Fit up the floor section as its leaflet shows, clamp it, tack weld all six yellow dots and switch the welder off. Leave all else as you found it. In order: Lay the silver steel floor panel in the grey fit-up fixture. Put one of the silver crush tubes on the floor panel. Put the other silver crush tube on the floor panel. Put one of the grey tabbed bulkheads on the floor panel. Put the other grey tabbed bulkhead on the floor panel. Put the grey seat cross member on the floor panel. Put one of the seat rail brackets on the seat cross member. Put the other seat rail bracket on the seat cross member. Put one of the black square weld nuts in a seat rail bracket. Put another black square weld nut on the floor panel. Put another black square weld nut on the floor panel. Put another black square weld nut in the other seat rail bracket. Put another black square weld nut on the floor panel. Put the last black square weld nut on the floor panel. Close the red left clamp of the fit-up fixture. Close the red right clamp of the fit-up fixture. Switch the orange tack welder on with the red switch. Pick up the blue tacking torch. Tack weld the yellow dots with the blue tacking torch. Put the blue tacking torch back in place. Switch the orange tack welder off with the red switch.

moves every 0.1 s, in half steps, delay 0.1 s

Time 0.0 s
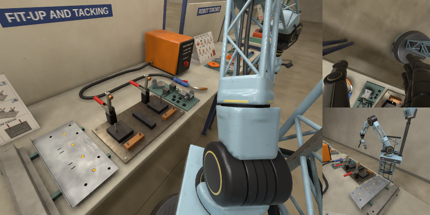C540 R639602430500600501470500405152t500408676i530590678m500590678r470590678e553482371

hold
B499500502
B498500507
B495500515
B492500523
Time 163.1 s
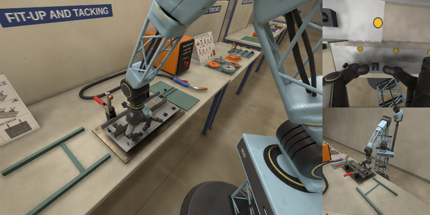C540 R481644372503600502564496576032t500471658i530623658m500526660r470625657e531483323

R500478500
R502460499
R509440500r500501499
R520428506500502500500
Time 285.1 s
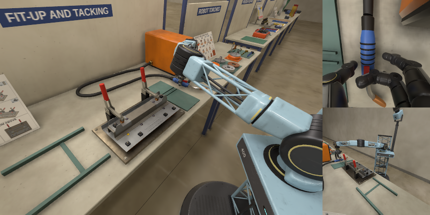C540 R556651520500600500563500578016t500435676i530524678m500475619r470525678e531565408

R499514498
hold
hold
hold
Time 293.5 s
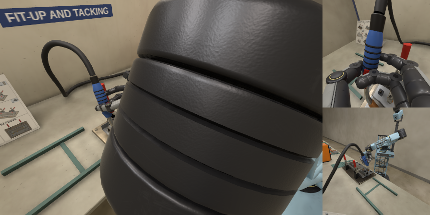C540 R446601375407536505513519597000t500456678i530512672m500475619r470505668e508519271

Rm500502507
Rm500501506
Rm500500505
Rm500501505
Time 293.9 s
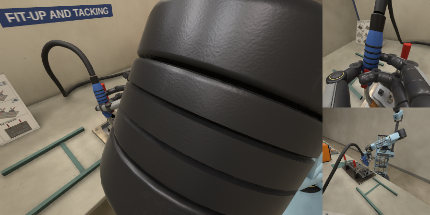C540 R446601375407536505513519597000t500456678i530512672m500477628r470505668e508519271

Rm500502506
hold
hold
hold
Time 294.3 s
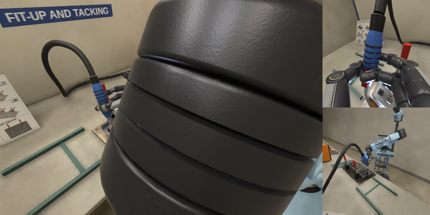C540 R446601375407536505513519597000t500456678i530512672m500477631r470505668e508519271

hold
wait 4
Rm500495490
hold
hold
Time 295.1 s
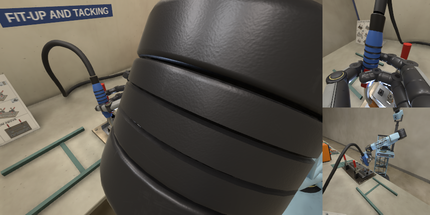C540 R446601375407536505513519597000t500455678i530511672m500474625r470505668e508519271

Rm500498496
hold
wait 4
R511484495
R523470498500498500500
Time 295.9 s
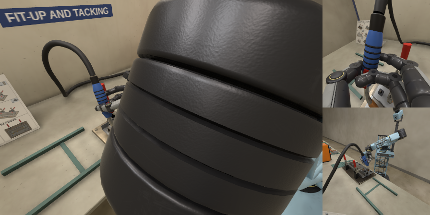C540 R447601375407536505513519597000t500455678i530511672m500472621r470505668e509518271

R543466522498498495500e510468517
R556472556495498489500e496472550
R564482585491498484500e484476582
R570486598490496483500e479480599
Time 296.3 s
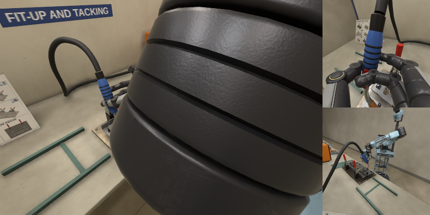C540 R455596382409542505515521597000t500455678i530511672m500472621r470505668e510513278

R574490601492496482500e477486606
R574492603491498480500e482490607
R573490603489498481500e485492608
R573490603489498481500e487496609
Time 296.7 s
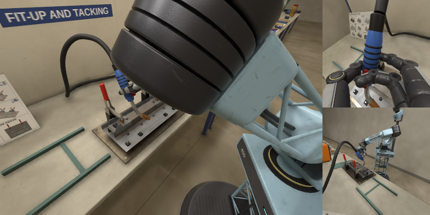C540 R470594401416554502518524595000t500456678i530511672m500472621r470505669e506511299

R573490603492498482500e489500608
R574490601491498480500e494504608
R574490601491498480500e498508608
R573492603491500480500e502512608
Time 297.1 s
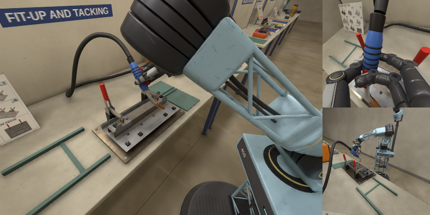C540 R484593421424565498522528594000t500456678i530511672m500472621r470506669e505512320

R573492603489500481500e505514609
R572492602489500481500e508518610
R574494601491498480500e516516609
R573500599489500476500e534496605
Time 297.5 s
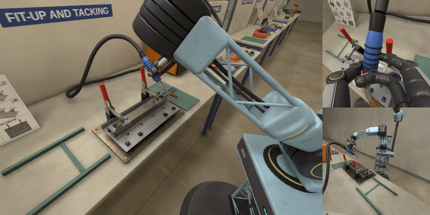C540 R499592442434574494527531591000t500456678i530511672m500472621r470506669e506515342

R572512597487502471500e532506602
R569524596486504464500
R565542591483506457500
R560554585481506454500m500499498
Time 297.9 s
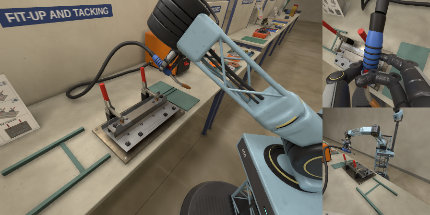C540 R514596461451587488536532588000t500456678i530512672m500472621r470506669e511521363

R561562582484506455500m500499496e517566591
R556568582487504460500m500498494e524566592
R556570580487502466500
R553572579489500470500m500499498
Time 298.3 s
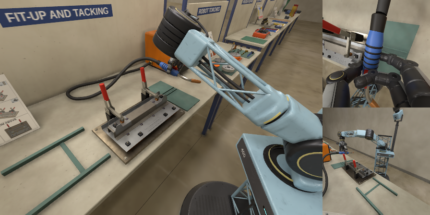C540 R526609477479595479549529582000t500456678i530512673m500471616r470506669e516535382

R552574577493498475500i500484492m500499499e536582585
R552572577498498481500e539578577
R553568579503498488500e542570569
R556564580507498492500
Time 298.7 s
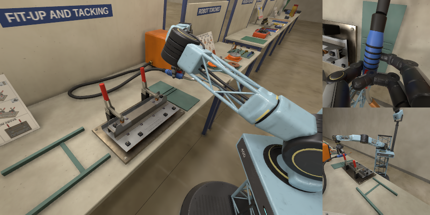C540 R537624493496596474554524580000t500457678i530513673m500470615r470506670e524552399

R555560578514498498500
R552558577518498501500
R551554576519498503500e537536538
R549556570517500503500e535540535
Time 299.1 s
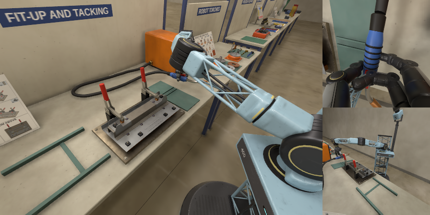C540 R548637509499598481554516582000t500457678i530512673m500470615r470507670e532560409

R537556554515500504500
R524556533511500504500
R512546517508500503500
R505536506
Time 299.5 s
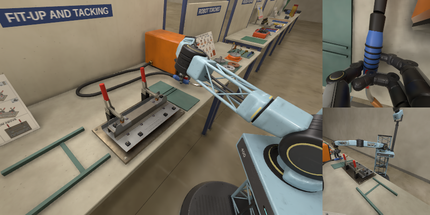C540 R554649519498599488554511584000t500457678i530512673m500470615r470507671e537567413

R500518500
hold
hold
hold
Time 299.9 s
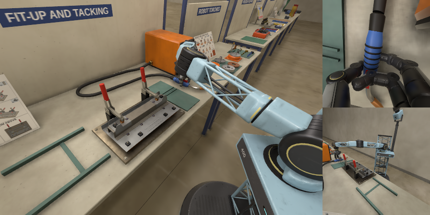C540 R554653519498599490554510584000t500457678i530512673m500470615r470508671e537568413

Rt500493500i500507499m500505505r500510503
Rt500475499i500506499m500505504r500508501
Rt500476499i500506499r500507500
R500502500500504500500t500476497i500508499r500509501
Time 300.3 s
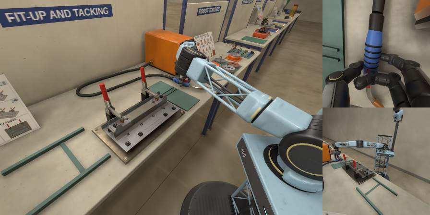C540 R555653519497599490554510584006t500445678i530517672m500474618r470514672e537568413

Rt500489498i500509503r500511504
Rt500498499i500503503r500506503
Rt500503500m500500501r500503503
Rt500504500i500497502r500501502
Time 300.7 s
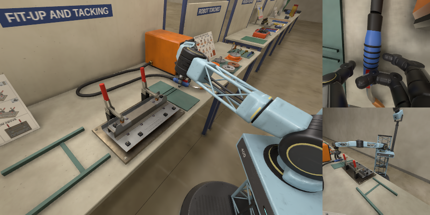C540 R555653519497599490555510583020t500431676i530524675m500475619r470523675e537568413

Ri500496502
Ri500496502
Ri500498502
Ri500503503
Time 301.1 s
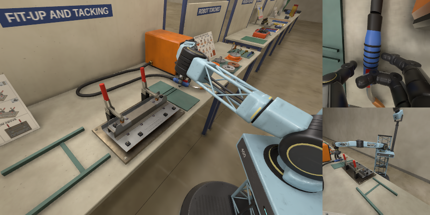C540 R555653519497599490555510583017t500434676i530520676m500475619r470525677e537568413

Ri500508503
R499496498499498498500i500513502
R499484498i500511501
R498468501i500510500e498494496
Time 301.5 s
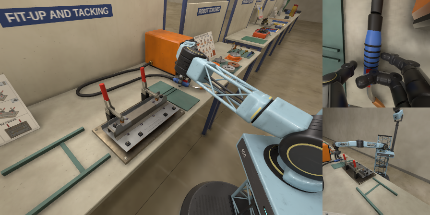C540 R554652519498600490555509583017t500434676i530526678m500475619r470525677e536567413

R500450500i500501499r500500501
R500448500i500496500
R500454500t500501500i500494500
R502474499
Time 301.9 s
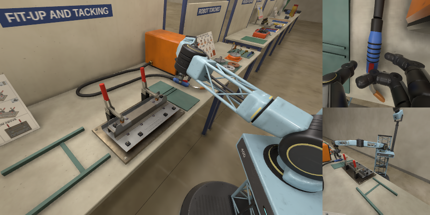C540 R554643519498600490555509583017t500434676i530529678m500475619r470525678e536563412

R500488500i500497500
hold
hold
hold
